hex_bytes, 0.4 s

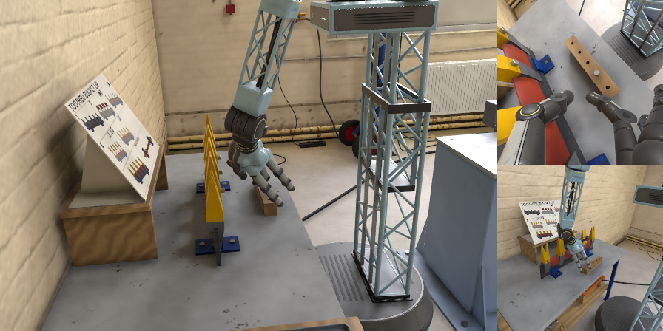R -21 534 1224, 0 81 59, 82 34 -46, 21, tips 0 -24 176, 30 125 157, 0 21 178, -30 123 159. Camera 660, -2 37 93, 100 4 0

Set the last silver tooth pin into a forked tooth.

8CF8A28F387FAC45CEDD1800800800800800800800800800800800800
